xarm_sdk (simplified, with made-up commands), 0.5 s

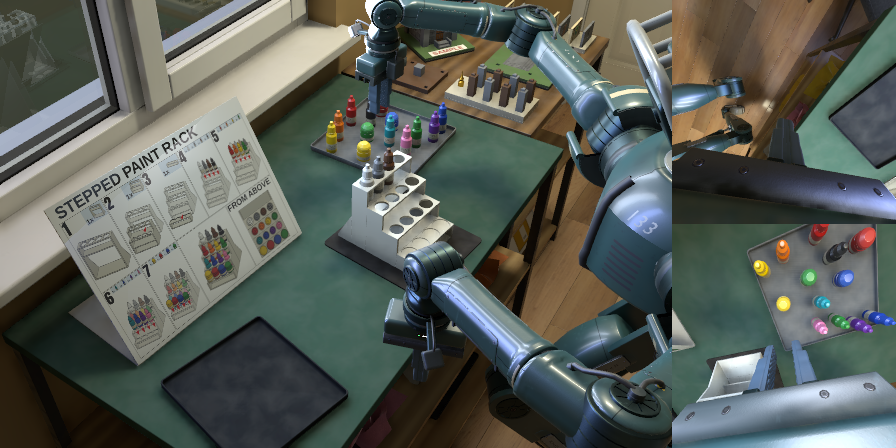R 448 -489 927, 1 1 -100, -65 -76 -1, 23. L 429 163 883, 0 0 -100, 96 -27 0, 0. Base. Camera 564 838 1766, -1 -75 -66, -100 2 0
right.set_servo_cartesian([448.4, -489.1, 927.0, -179.3, 0.2, -40.8])
right.set_gripper_position(178)
left.set_servo_cartesian([428.6, 163.3, 883.3, 179.8, 0.0, 74.2])
left.set_gripper_position(0)
base.move(0.0, 0.0, 0.0)

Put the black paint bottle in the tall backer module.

right.set_servo_cartesian([452.4, -607.4, 883.0, -179.1, -0.3, -40.7])
right.set_gripper_position(280)
left.set_servo_cartesian([428.7, 163.4, 883.4, 179.9, 0.0, 74.2])
base.move(-0.1, -0.1, 0.0)
